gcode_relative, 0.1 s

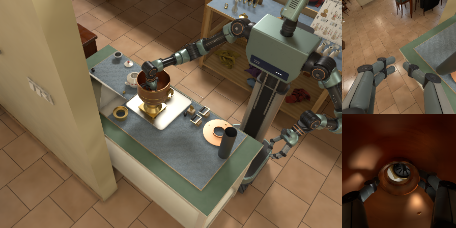R 486 -525 179, -9 4 -100, -32 -95 -1, 79, tips 0 -49 146, 12 47 147, -12 48 147. L 511 261 378, 72 -26 -65, -52 -82 -25, 15, tips 0 17 146, 12 -16 147, -12 -15 147. Base. Camera 1432 341 1664, -48 -37 -80, -64 77 4

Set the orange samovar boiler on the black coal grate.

T1 G91 G1 X-0.6 Y-4.3 Z-6.7 A0.0 B0.1 C-2.4 S64.9
T2 G91 G1 X-0.1 Y-0.3 Z0.1
